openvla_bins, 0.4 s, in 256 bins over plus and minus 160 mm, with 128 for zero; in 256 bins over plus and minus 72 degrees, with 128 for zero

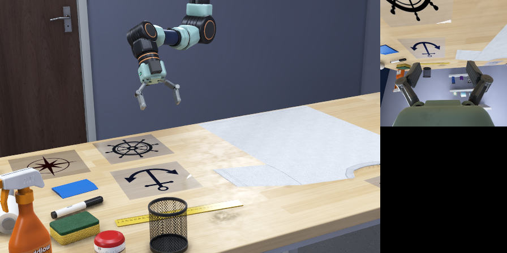R -85 -61 1770, 26 93 -26, 92 -16 36, 96. Base. Camera 1503, -2 -95 -31

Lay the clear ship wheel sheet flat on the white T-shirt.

102 138 142 142 178 114 255 128 128 128
